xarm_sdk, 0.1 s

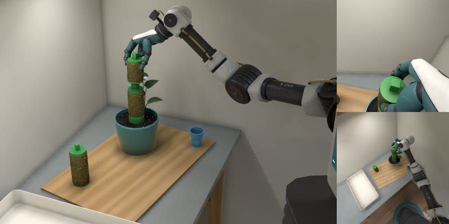R 566 -628 341, 34 36 -87, 73 -68 0, 45, tips 15 15 124, 23 74 125, 5 76 126, -10 43 56, -22 41 51. Base. Camera 512 897 1002, -3 -87 -49, -100 4 0
arm.set_servo_cartesian([566.3, -627.9, 340.8, 179.9, -29.5, 47.0])
arm.set_gripper_position(399)
arm.move_thumb(15.2, 15.3, 124.4)
arm.move_index(23.5, 74.4, 125.5)
arm.move_middle(5.4, 76.4, 125.6)
arm.move_ring(-10.0, 43.0, 55.8)
arm.move_little(-21.7, 41.5, 51.0)
base.move(0.0, 0.0, 0.0)

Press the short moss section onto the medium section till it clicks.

arm.set_servo_cartesian([566.4, -626.7, 341.0, 179.9, -29.5, 46.8])
arm.set_gripper_position(265)
arm.move_thumb(18.1, 52.2, 113.4)
arm.move_index(21.5, 56.4, 121.4)
arm.move_middle(5.4, 57.4, 119.6)
arm.move_ring(-10.1, 43.2, 55.6)
arm.move_little(-21.0, 40.6, 51.8)
base.move(0.0, 0.1, 0.0)
